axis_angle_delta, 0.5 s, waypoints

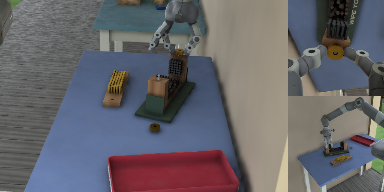R 720 177 152, 0 0 -100, -92 39 0, 30, tips 0 -29 176, 30 95 177, 0 25 178, -30 95 176. Camera 414 -1291 729, 11 88 -46, 99 -11 4

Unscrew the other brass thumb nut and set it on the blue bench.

position: 0.1 0.2 -0.1; rotation: 0.00 0.00 -1.00 41.3; gripper: 4.0; thumb: 0.0 -0.4 0.0; index: 0.0 2.5 -1.5; middle: 0.0 0.6 0.0; ring: 0.0 2.3 -1.3
